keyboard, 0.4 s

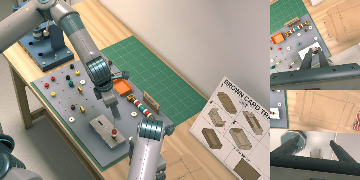R 97 1208 715, 0 100 0, 55 0 -84, 128. L -9 1262 1041, 24 97 8, 30 0 -95, 23. Base. Camera 1480, 4 74 68, 100 -5 0

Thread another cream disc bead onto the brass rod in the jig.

L> f2 x23
